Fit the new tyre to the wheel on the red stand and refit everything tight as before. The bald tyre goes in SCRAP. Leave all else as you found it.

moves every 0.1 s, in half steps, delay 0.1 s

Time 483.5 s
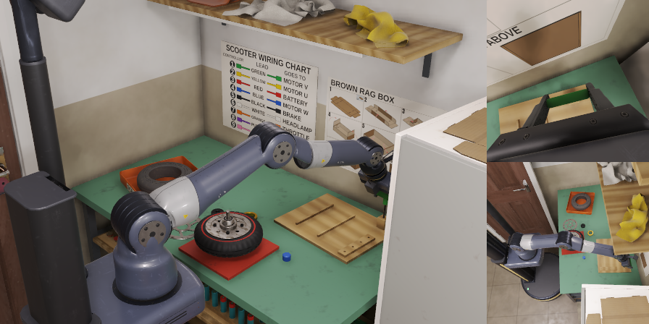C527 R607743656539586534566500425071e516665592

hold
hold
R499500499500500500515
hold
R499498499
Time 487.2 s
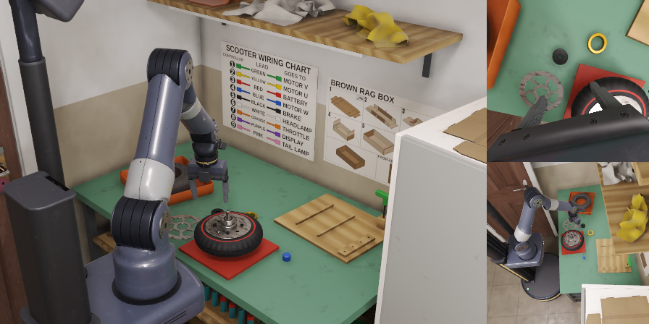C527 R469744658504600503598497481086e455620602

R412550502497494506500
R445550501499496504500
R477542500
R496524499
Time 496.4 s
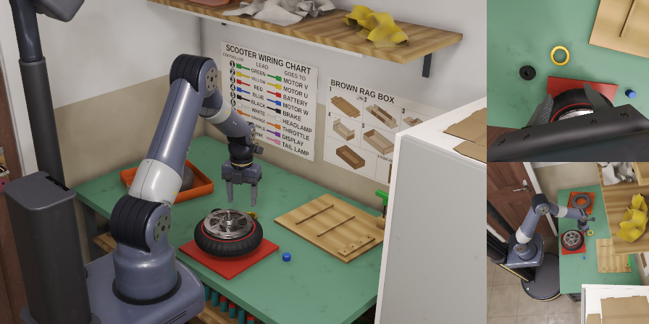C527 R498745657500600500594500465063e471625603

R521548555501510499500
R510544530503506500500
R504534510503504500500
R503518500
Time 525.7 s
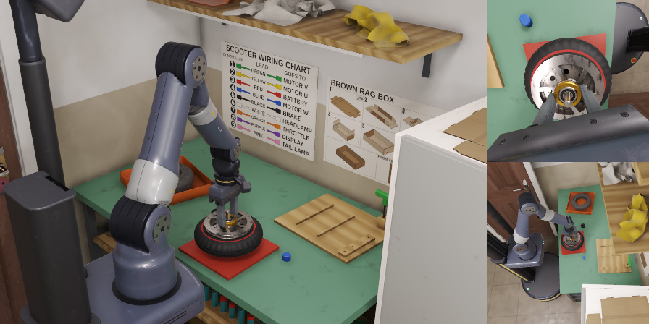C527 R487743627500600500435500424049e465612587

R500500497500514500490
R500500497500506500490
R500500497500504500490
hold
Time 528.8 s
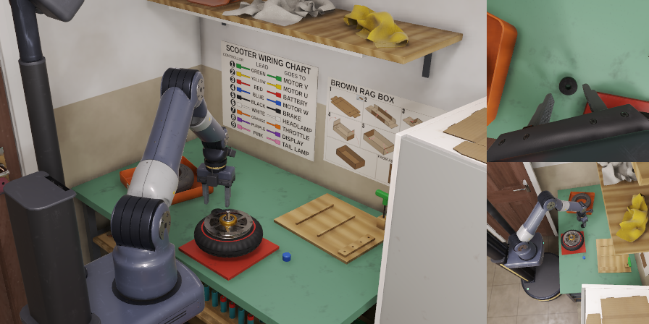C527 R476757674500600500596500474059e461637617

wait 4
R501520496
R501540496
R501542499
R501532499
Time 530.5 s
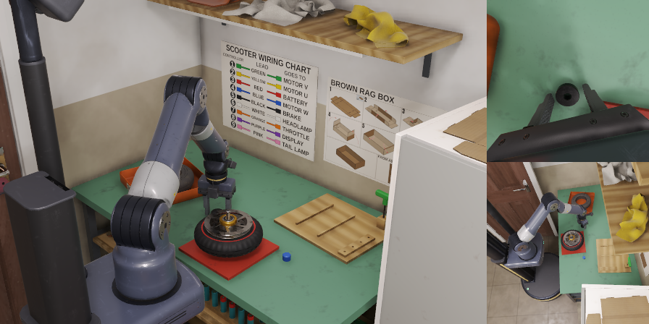C527 R477767674500600500596500473054e462643621

R500498497501500501460
R500498497500500500490
R500498497500500500490
R499498499500500500490
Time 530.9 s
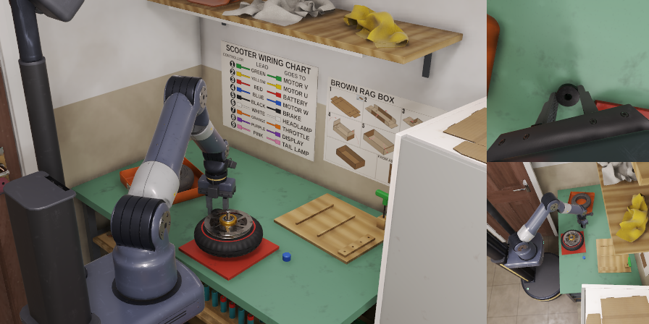C527 R477767674500600500596500473040e462643621

hold
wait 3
R500484497
R501470496
R503450489
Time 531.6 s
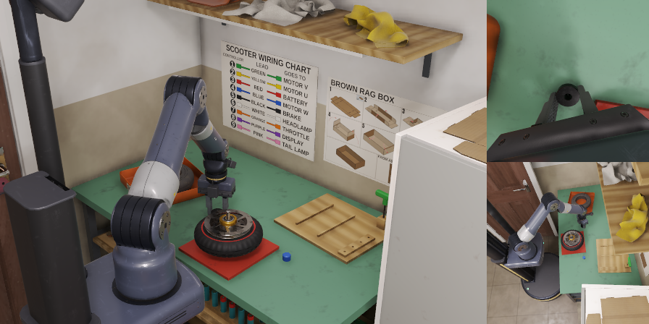C527 R477766674500600500596500473040e462642621

R505436476500502500500
R509428452500506500500
R515428429500510500500
R518432415500514500500
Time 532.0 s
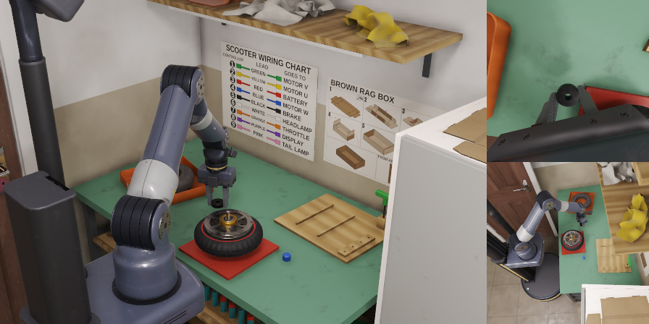C527 R478754669500600500596500471040e462632613

R519434408500516500500
R519438405500518500500
R519442408499518501500
R518448415497514500500
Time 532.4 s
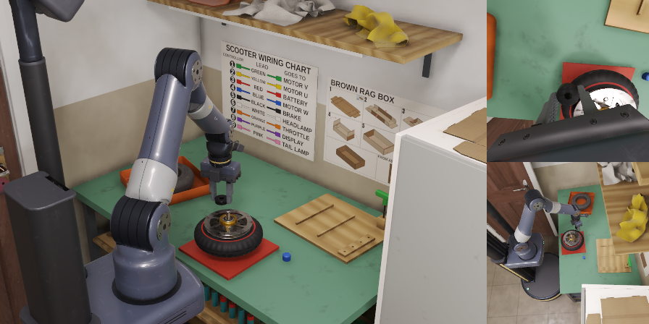C527 R482739650500600501592500460040e461617597

R516456422499510499500
R513468434499508499500
R513478442
R510492456499502501500
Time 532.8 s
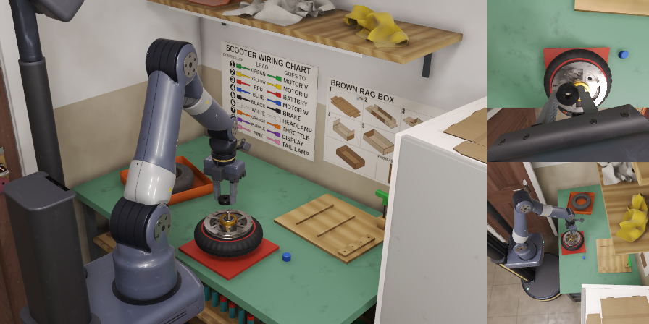C527 R485730634501600500588500453040e460608582

R507502470
R504504484500502500500
R500502494
hold
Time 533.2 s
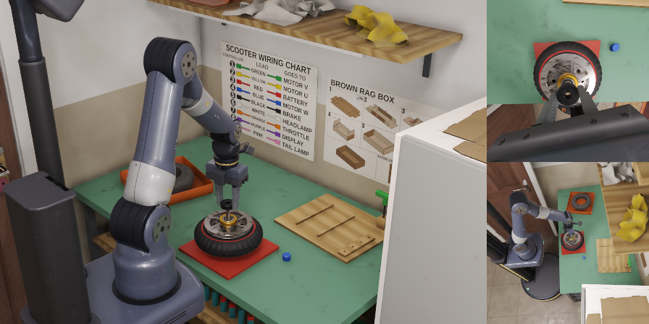C527 R487730627500600500587500451040e460607578

hold
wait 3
R501500499
hold
hold
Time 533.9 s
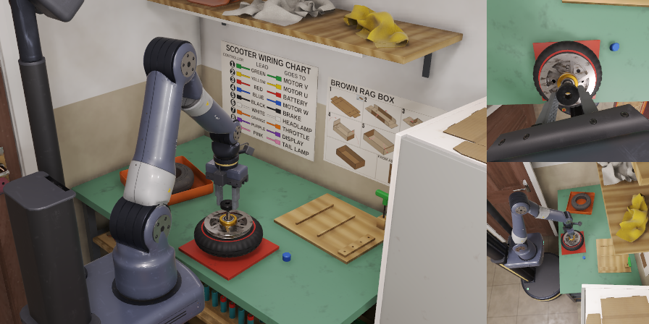C527 R487730627500600500587500451040e460607578

hold
R500502500
R500506500
R500510500
R500510497
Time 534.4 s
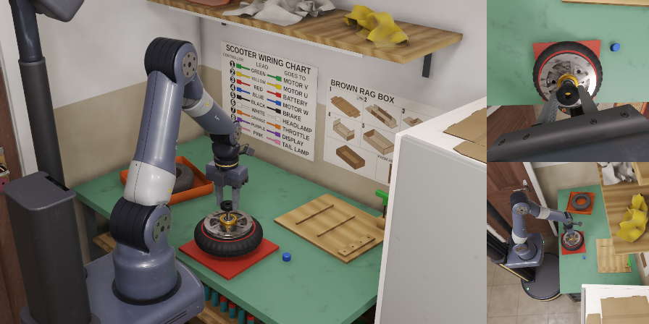C527 R487731627500600500587500451040e460607579

R500510497
R500510497
hold
hold
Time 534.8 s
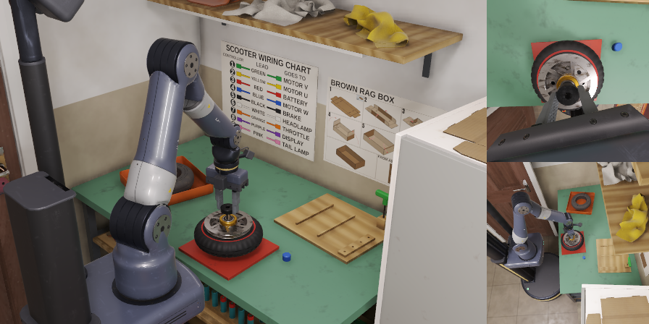C527 R487733627500600500587500451040e461608581

hold
R501508499
R501516499
R499520499
R499518499
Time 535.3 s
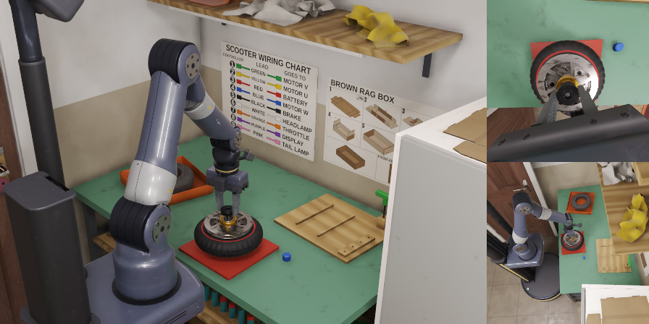C527 R487735627500600500587500451040e462609582

R501514499
R501512499
hold
hold
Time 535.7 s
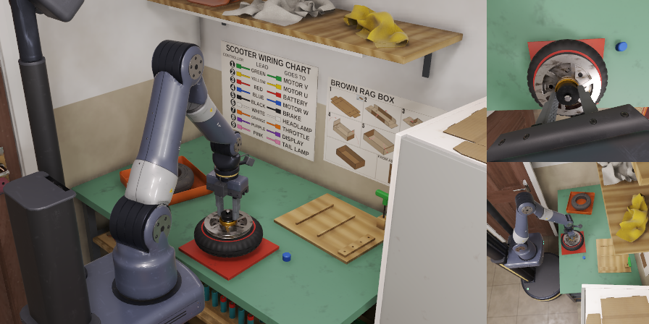C527 R487739627500600500587500451040e463610584

R500500500500500500514
hold
hold
hold
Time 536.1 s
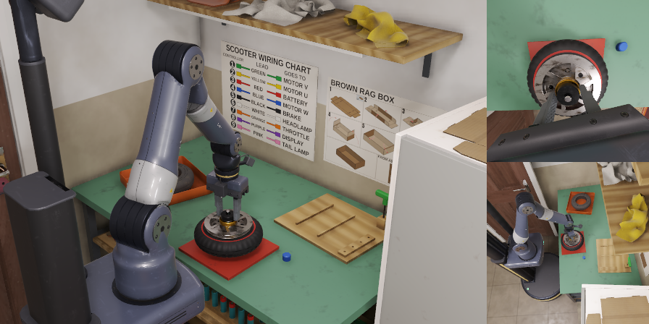C527 R487739627500600500587500451050e463610585

hold
R500480497
R503462497
R516460493500502500500
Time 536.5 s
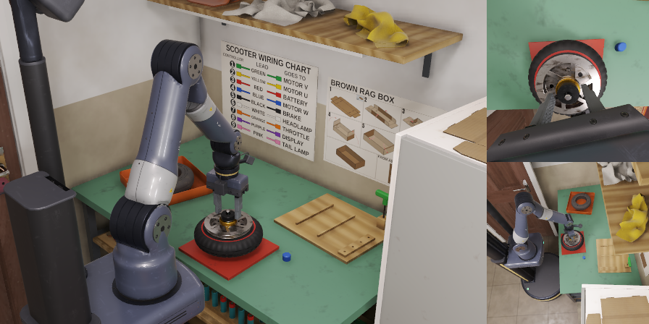C527 R487736627500600500587500451054e463610584

R533468488500504500500
R560488481500510500500
R582508475500516500500
R599526470500524500500
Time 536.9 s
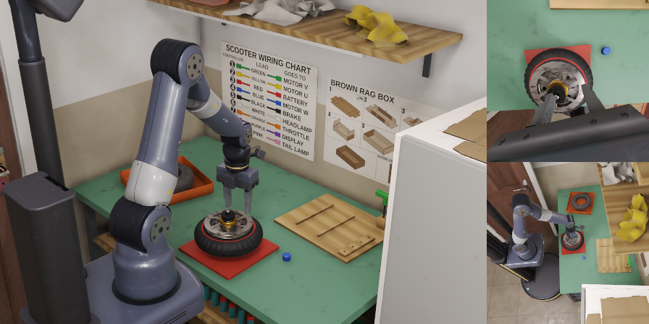C527 R497732625500600500584500446054e464608579

R604536469500530500500
R604548469500532500500
R598558471500530497500
R575568477500524497500
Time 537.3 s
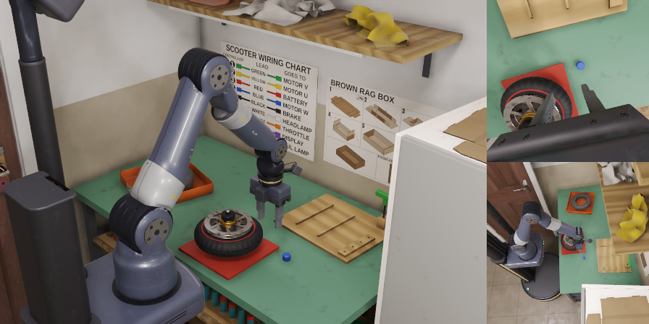C527 R519741618499600500571501430054e478614581

R551574484500516500500
R526562492500508500500
R510546496500504497500
R501522499500502497500
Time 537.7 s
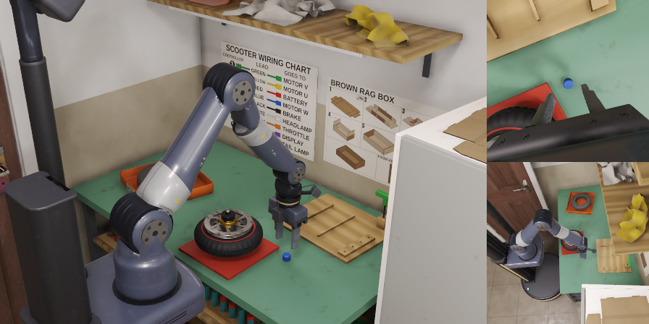C527 R529755616499600500563500423054e491624585

hold
hold
hold
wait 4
R499520499500500500488
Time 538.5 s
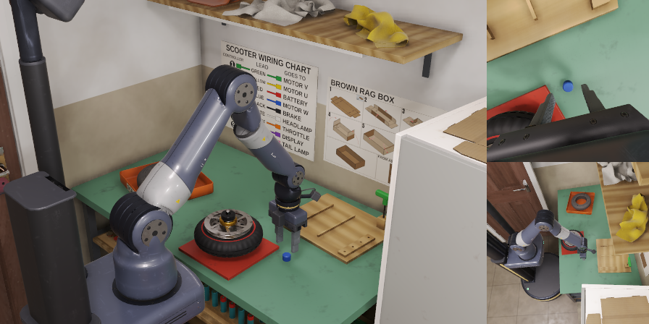C527 R529757616500600500563500422054e492626586

R500540497
R500544497
R500536500
R499524499
